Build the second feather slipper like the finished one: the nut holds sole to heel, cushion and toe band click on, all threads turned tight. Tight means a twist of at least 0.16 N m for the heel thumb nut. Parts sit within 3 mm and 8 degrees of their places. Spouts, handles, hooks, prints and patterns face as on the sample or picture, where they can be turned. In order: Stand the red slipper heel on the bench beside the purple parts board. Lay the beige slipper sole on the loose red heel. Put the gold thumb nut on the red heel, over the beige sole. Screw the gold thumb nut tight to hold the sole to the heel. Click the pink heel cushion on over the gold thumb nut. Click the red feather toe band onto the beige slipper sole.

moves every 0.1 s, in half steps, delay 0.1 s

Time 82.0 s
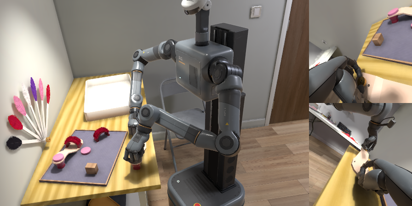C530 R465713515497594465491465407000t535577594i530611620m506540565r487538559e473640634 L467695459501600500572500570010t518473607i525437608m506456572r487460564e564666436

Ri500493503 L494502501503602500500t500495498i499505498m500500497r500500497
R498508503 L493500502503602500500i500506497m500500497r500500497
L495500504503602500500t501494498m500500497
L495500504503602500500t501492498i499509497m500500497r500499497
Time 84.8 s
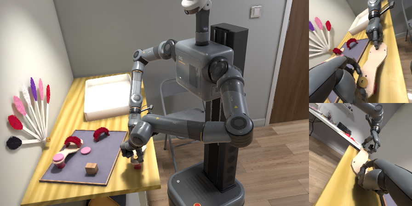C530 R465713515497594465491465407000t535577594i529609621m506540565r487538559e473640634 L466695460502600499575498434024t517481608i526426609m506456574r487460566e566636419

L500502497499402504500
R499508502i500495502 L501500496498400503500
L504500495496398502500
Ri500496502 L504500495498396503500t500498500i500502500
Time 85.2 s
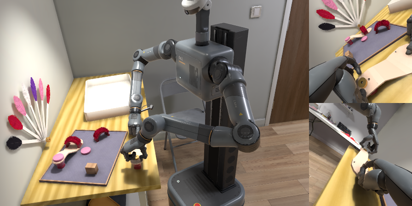C530 R465713515497594465491465407000t535577594i529610621m506540565r487538559e473640634 L466695459501600500600499502024t517481608i526426609m506456574r487460566e575647423

L504502498498396503500t500498499i500501499
L504502498496398502500t500496499i500504499m500500499r500500499
L506500499496398502500i500503500m500500501r500500501
L504500501497400500500t500499500i500502500m500501500r500499500
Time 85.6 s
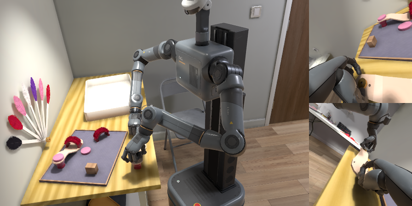C530 R465713515497593465491465407000t535577594i530610621m506540565r487538559e473640634 L468695459500600501570500571020t517479607i526429608m506456574r487460566e568663434

L503500502497432500500t501496499i500504499m500500498r500500498
L502500501497472500500t501493498i500507497m500500497r500500497
Ri500496501 Lt501492498i500507497m500500497r500500497
Lt500501501i500498502m500500502r500500502
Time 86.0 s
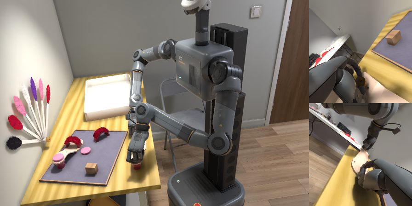C530 R465713515497593465491464407000t535577594i530610621m506540565r487538559e473640634 L468696459499600500536500593013t518475606i526435607m506456572r487460564e558671444

hold
Ri500494502 Lt499505502m500500503
Lt500501501i500501500
L497500500t500496500i500505500
R499508502 L494500498
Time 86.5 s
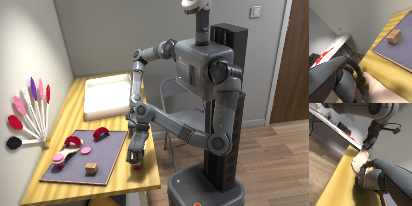C530 R465713515497594465491465407000t535577594i530611620m506540565r487538559e473640634 L468695459499600500536501593017t517477608i526432609m506456575r487460566e557671444

L494502498501502498500t500495500i500505500
Lt500501500i499505500
Ri500493502 Li499505500
L500500497500504500500t501499499i500502499
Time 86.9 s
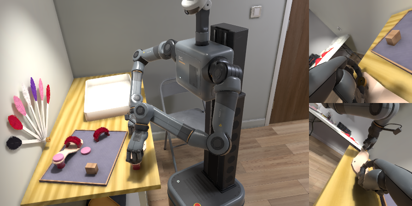C530 R465713515497594465491465407000t535577594i530611620m506540565r487538559e473640634 L468696459500600500537500593011t517474608i525437609m506456575r487460567e557671444

L497502498500536500500t501493497i500503497m500500497r500500498e527480468
Ri500493503 L496502499500576500500t501490497i500506496r500500497
L496500499501596498500m500500497
L493500500503602500500t501492497i499508496m500500497r500500497e565438441
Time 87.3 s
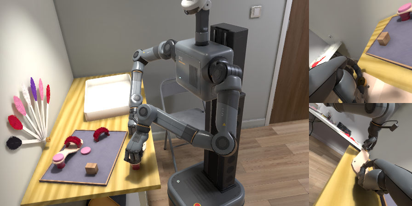C530 R465713515497593465491465407000t535577594i530611620m506540565r487538559e473640634 L467696459500600499562500579009t517473607i525438609m506456573r487460565e563666437

L493500502503602500500i499509496m500500497r500500497
L495500504503602500500t502492497m500500497
Ri500493503 L495500504503602500500m500500497r500500497
L495500504503602500500
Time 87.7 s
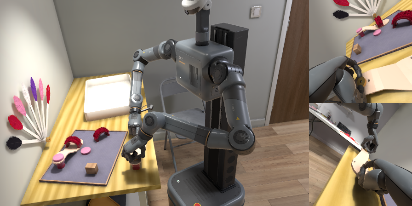C530 R465713515497593465491464407000t535577594i530610621m506540565r487538559e473640634 L466696459501600499599499514008t516472607i525438609m506456569r487460561e574653426

Ri500492502 L496500505503600500500m500500497r500499497
Ri500494502 L498498506503596500500
L498498506503596500500m500500497r500499498
Ri500493502 L500498507503600500500
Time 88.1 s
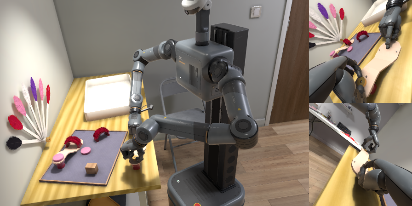C530 R465713515497593465491464407000t535577594i530610621m506540565r487538559e473640634 L465696460500600499582499442008t516472608i525438609m506456566r487459558e570639419

L501496508503602500500
L501496508504602498500m500499499r500499499
L503498510501602498500
L504498508501602498500
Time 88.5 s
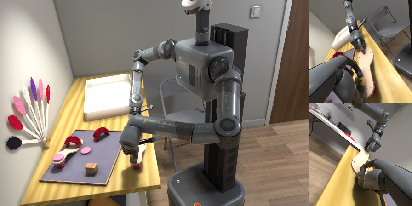C530 R465713515497593465491464407000t535577594i529610621m506540565r487538559e473640634 L465696461499600500519500402008t516472608i525438609m506456564r487458557e554639422

R498508506 L505496506501602498500
L505498506498600499500t502493497i499508496
L503498502498570499500t501497499i500504498
L502496501498530499500t500501500i500499500
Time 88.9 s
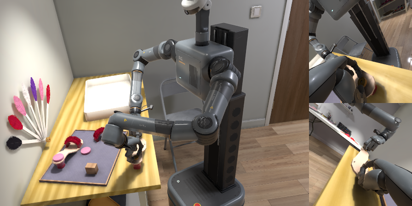C530 R465713515497593465491464407000t535577594i530610620m506540565r487538559e473640634 L466696462499600501446500416009t516472608i525438609m506455563r486457557e537639429

hold
L500498500498498499500t500502500i500498500
L498500499498468499500t500503500i500497500e517496488
L494500498498428499500t500504500i501495500m500500501r500500501
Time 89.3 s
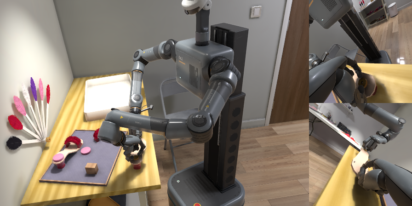C530 R465713515497594465491465407000t535577594i529610620m506540565r487538559e473640634 L467695462500600500435500424010t516473608i525438609m506455563r486457557e534639430

Ri500494503 L495500496500404500500t500508500i501490500m500501505r500501505
L496502495500398500500t501506500m500502507
L498502493499398502500m500501508r500501505
Ri500495502 L496502495499398502500m500500506r500501505e589490472
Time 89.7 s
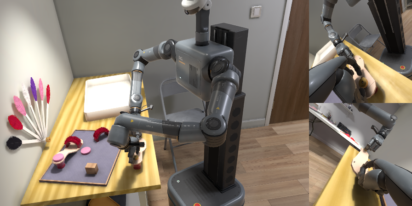C530 R465713515497593465491464407000t535577594i529610621m506540565r487538559e473640634 L466695462500600499494499400022t516481608i526429609m506456568r487458560e547639424

L496502495499398502500m500499504r500501505
L499504492499398502500
R499508502i500496501 L500504493500400503500e570510498
L501502496500402503500m500500501e559540512
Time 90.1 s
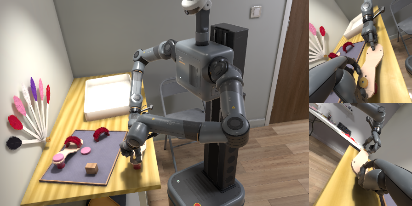C530 R465713515497593464491464407000t535577594i529610621m506540565r487538559e473640634 L465695460501600499566498425024t517481608i526427609m506456574r487460566e565637419

Ri500496501 L502502497499402502500
Ri500494501 L502502497498400503500
L502502497498398503500
L504502495498398503500t500499500i500501500
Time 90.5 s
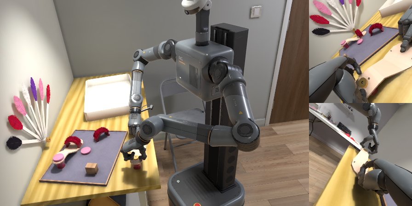C530 R465713515497594465491465407000t535577594i530610621m506540565r487538559e473640634 L466695459501600500599499489024t517481608i526427609m506456575r487460566e574647423

Ri500494502 L505502496496398502500t500498500
L506502499497396500500t501496499i500503499m500500499
R498508503 L504500501497396500500t500497500i500503500m500500501
L504500501497398500500t500499499i500502499m500501500
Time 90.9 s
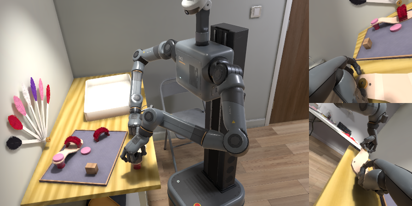C530 R465713515497594465491465407000t535577594i530610620m506540565r487538559e473640634 L467696458500600501579499562021t517480608i526428609m506456575r487460566e568662433

Ri500494503 L505500504496424499500t500496499i500504499m500500498r500500498
R499508502i500493503 L502500501496466499500t501494498i500506497m500500497r500500497
Lt501492498i500507497m500500497
L501500498t501493499i500506499m500500497r500500497
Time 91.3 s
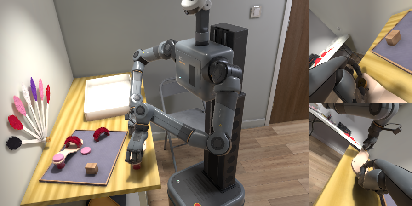C530 R465713515497593465491465407000t535577594i530611620m506540565r487538559e473640634 L467695459500600500536500593016t517476607i526433608m506456573r487460565e557671444

Lt500501501i500496503m500500503r500500503
Lt499503501
Li500496502
L498502499i500504500
